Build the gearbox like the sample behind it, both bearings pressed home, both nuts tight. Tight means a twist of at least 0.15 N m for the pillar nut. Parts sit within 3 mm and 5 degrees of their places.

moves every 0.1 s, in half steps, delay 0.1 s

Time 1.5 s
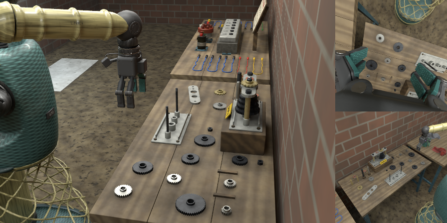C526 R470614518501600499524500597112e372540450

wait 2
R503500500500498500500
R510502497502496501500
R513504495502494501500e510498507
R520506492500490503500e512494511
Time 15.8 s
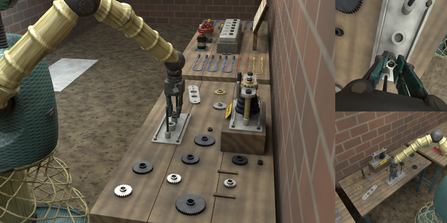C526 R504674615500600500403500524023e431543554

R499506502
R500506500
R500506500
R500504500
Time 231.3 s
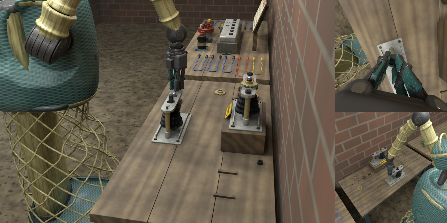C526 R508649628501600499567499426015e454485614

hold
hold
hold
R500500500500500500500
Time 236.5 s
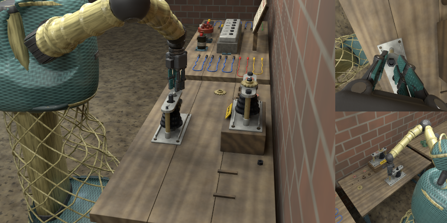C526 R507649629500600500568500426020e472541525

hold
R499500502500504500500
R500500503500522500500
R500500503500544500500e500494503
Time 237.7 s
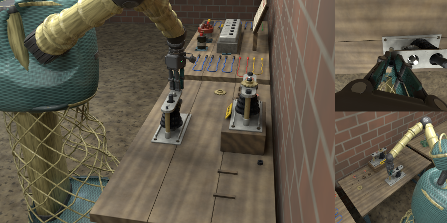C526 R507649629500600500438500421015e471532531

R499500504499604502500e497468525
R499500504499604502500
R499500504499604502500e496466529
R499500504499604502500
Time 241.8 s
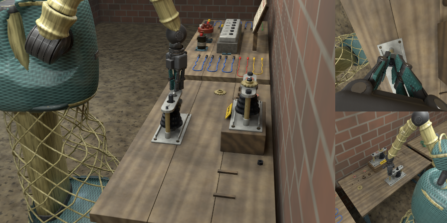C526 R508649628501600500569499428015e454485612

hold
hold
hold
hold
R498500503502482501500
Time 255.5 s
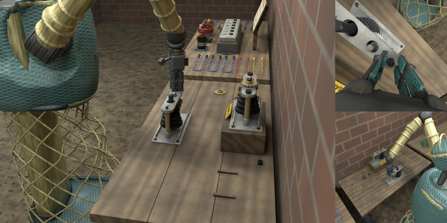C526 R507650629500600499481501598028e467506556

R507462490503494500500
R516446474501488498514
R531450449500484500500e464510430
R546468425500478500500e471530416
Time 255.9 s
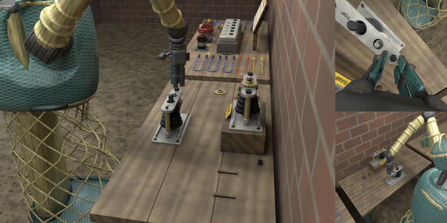C526 R509642626500600500476500597028e461504550

R556488410500474500500e477540418
R556500407500472500500e483544427
R555510409500472500500e487546435
R556514410498474499500e492548443
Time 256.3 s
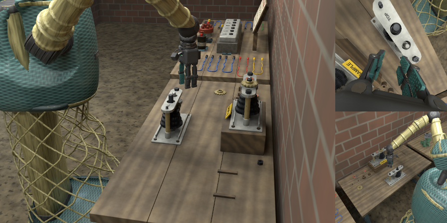C526 R520637608500600501458499591042e455512532

R558518408498474499500e493548448
R558518408498474499500e494546454
R558518411498474499500e496546460
R558520411498472499500
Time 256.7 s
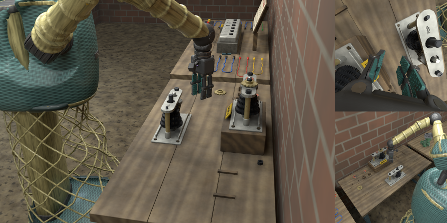C526 R532641587500600501441499580042e453523519

R560520412498472499500
R561520414498474499500e506544475
R565522416498474499500e511548478
R566524417501474498500
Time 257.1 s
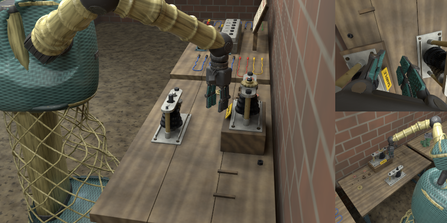C526 R544644570499600500427499568042e454534512

R570526422500474497500
R573530424498474499500
R575534433498474499500e540552506
R577542439500474497500e544556511
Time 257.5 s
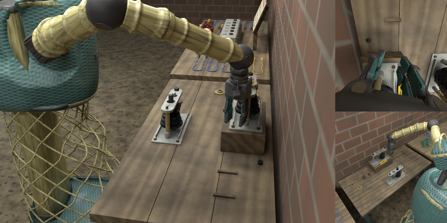C526 R561651549499600501413499549042e459544510

R573558446500474497500e547560516
R564572455500476497500e548564519
R545580468498482499500e540562516
R526580484497486498500
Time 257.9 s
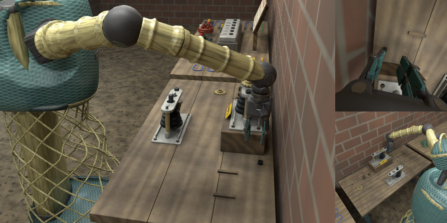C526 R576663536499600501405499531042e469558513

R513564495498490496500
R506542502500494497500
R502520504
hold
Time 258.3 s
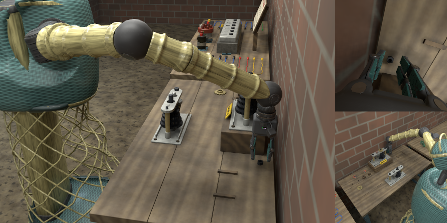C526 R580677534499600500403499524042e474567516

hold
hold
R500500503500490500500
R501504506500478500500
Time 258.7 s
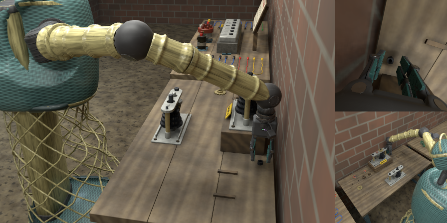C526 R580678534500600500403500523042e474567516

R503506507500470500500
R503506507501464498500
R501506506501462498500e497514493
R500508503500464500500
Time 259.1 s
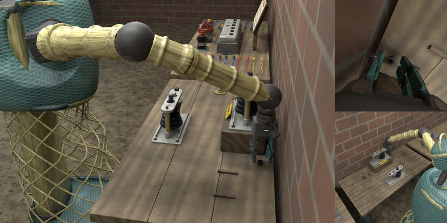C526 R581679535500600500400500502042e474568516

R499510502500472500500
R500512503500482500500
R499512502500490500500
R500514500
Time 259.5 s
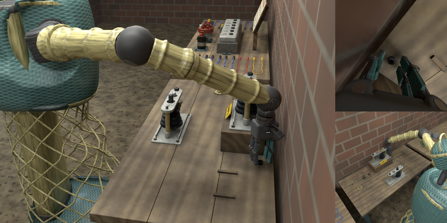C526 R581682535500600500402500480042e475571515

hold
hold
hold
hold
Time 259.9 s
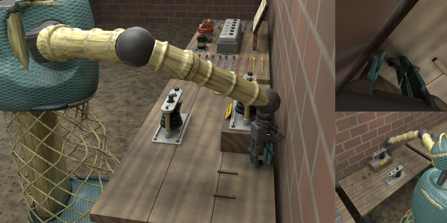C526 R581684535501600500402500479042e475572515

hold
R499500502500500500460
R499500502500500500460
R499498502500500503464
hold
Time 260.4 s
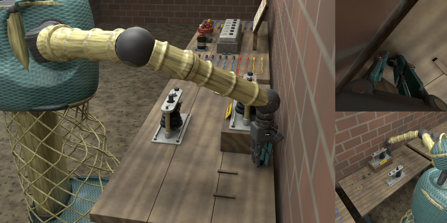C526 R581684535501600500402501479026e475572515

hold
R500488500
R500472500500500500500
R502446501e487476494
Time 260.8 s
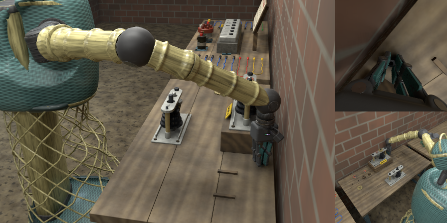C526 R581683535500600500402500479015e475571515

R500422503500504500500e483468490
R493404503499504502500e481456492
R488398506499506502500e474448491
R479406512500506500500
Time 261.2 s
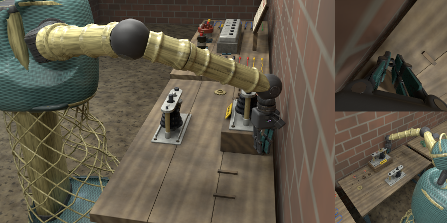C526 R580667535500600500402500481015e471564513

R466422517502506501500
R441448524500510503500
R421470535499512502500e445466466
R408480543500512500500
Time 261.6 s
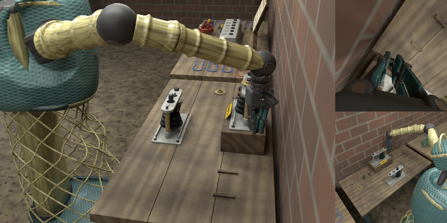C526 R572651539500600500401500487015e462553509

R403482547502512501500
R404484549500512503500
R406486553500512503500e449478476
R406486556500512503500e451484475
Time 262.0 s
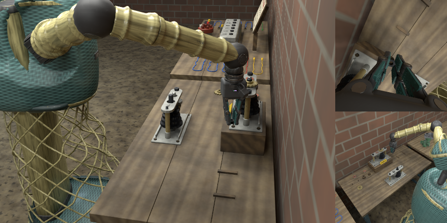C526 R554647547501600500400501495015e449545502

R407486555500512503500e455482480
R408486557502512501500e459482486
R408488560502512501500e462484488
R409490563500514503500e468484490
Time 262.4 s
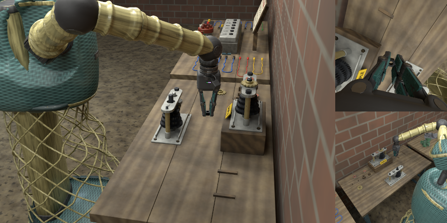C526 R531644560501600500400501506015e438541498

R410490561500514503500e473484493
R410492561500512503500e476484495
R411494560502512501500e478486497
R419500555500512500500e487486501
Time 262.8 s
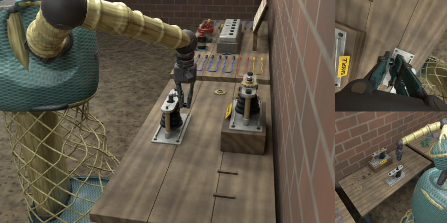C526 R511642574500600500401500516015e432538496

R430506546499510502500e495488504
R456514530500506503500
R480518515
R494512505
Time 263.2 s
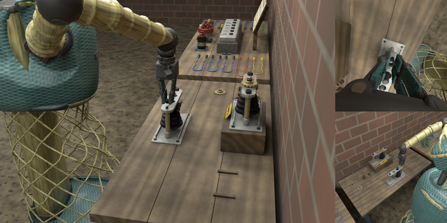C526 R497643583500600499403500523015e430535497

hold
hold
hold
R500502500
R501504498
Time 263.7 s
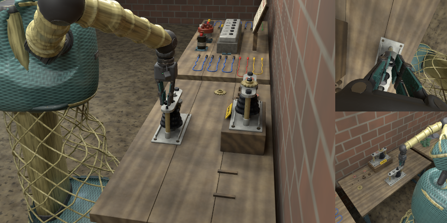C526 R496645584500600500403500523015e431536497

R500506500
R500506500
R500506500
R500506500
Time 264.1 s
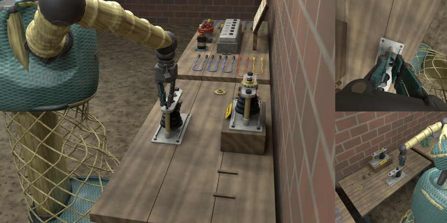C526 R496646583500600500403500523015e431536497

R499508502
R499508502
R499500502
hold
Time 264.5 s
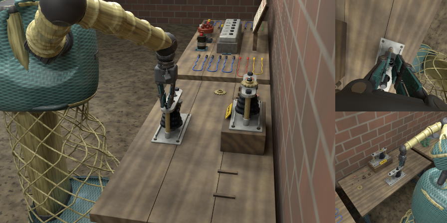C526 R496647583500600500403500523015e432536497

R499496502
hold
hold
hold
R499490502
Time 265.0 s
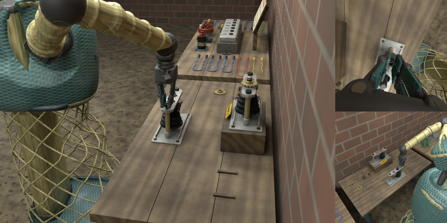C526 R496647583500600500403500523015e432536497

R499484502
R499488502
hold
hold
